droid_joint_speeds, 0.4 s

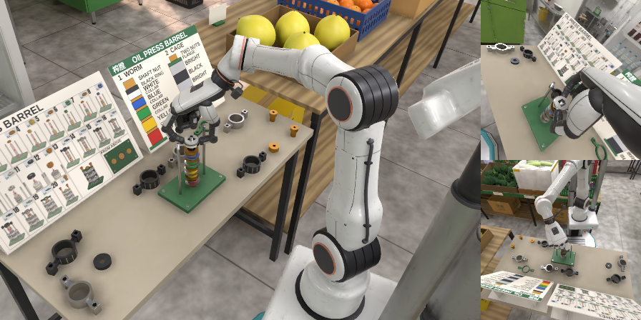R joints 36 6 106 20 72 -94, 538 -172 172, -7 13 -99, 92 40 -1, 21, tips 25 38 154, 25 96 156, 9 64 89, -14 61 79, -31 60 72. Torso joints 406. Base. Camera 73 635 959, 27 -69 -67, -91 -41 6

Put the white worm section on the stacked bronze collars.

[0.00, 0.03, 0.06, 0.06, -0.08, -0.03, 0.96, 0.000, 0.000, 0.000, 0.000, 0.000, 0.000, 0.000, 0.000, 0.000, 0.000, 0.000, 0.000, 0.000, 0.000, 0.000, 0.000, 0.000, 0.000, 0.000]
